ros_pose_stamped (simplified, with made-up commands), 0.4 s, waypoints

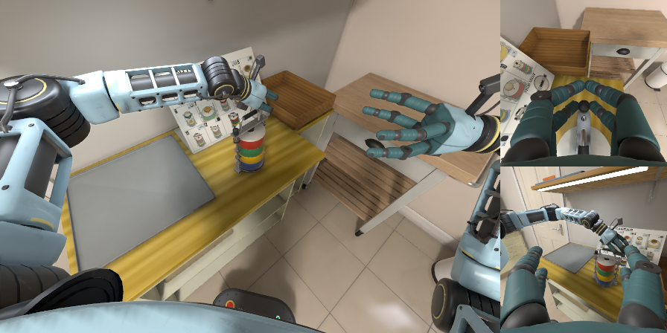R 440 -155 354, 12 99 -7, 99 -13 -3, 112, tips 19 -66 131, 19 66 131, -19 66 131, -19 -66 131. L 660 62 233, 67 -45 -59, -57 -83 0, 0, tips 19 9 128, 19 -6 127, -19 -14 131, -19 16 131. Base. Camera 128 15 565, 61 12 -78, 20 -98 0
right_pose: {position: {x: 0.4403, y: -0.1552, z: 0.3538}, orientation: {x: -0.556, y: -0.475, z: -0.504, w: 0.459}}
right_gripper: {position: 0.1117}
right_thumb: {thumb_x: 0.0186, thumb_y: -0.0658, thumb_z: 0.1312}
right_index: {index_x: 0.0186, index_y: 0.0657, index_z: 0.1312}
right_middle: {middle_x: -0.0186, middle_y: 0.0657, middle_z: 0.1312}
right_ring: {ring_x: -0.0186, ring_y: -0.0657, ring_z: 0.1312}
left_pose: {position: {x: 0.6605, y: 0.0625, z: 0.2332}, orientation: {x: 0.852, y: -0.265, z: 0.432, w: 0.132}}
left_gripper: {position: 0.0000}
left_thumb: {thumb_x: 0.0186, thumb_y: 0.0088, thumb_z: 0.1283}
left_index: {index_x: 0.0186, index_y: -0.0058, index_z: 0.1274}
left_middle: {middle_x: -0.0186, middle_y: -0.0142, middle_z: 0.1309}
left_ring: {ring_x: -0.0186, ring_y: 0.0156, ring_z: 0.1309}
base: {forward: 0.0000, left: 0.0000, turn_left: 0.000}

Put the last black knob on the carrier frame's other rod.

right_pose: {position: {x: 0.4404, y: -0.1552, z: 0.3538}, orientation: {x: -0.555, y: -0.476, z: -0.504, w: 0.459}}
left_pose: {position: {x: 0.6563, y: 0.0655, z: 0.2298}, orientation: {x: 0.852, y: -0.265, z: 0.432, w: 0.132}}
left_thumb: {thumb_x: 0.0186, thumb_y: 0.0084, thumb_z: 0.1285}
left_index: {index_x: 0.0186, index_y: -0.0047, index_z: 0.1270}
left_middle: {middle_x: -0.0186, middle_y: -0.0035, middle_z: 0.1269}
left_ring: {ring_x: -0.0186, ring_y: 0.0053, ring_z: 0.1275}
base: {forward: -0.0001, left: 0.0002, turn_left: 0.000}
